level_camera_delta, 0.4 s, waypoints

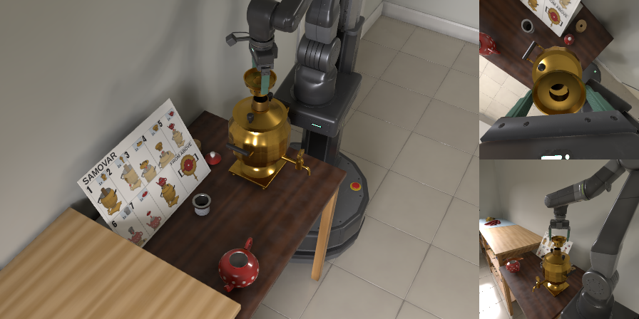R 60 1035 1302, -1 100 0, -22 0 98, 99. Camera 1429, 0 73 69, 100 0 0

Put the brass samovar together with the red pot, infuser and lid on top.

R505504494500500500486
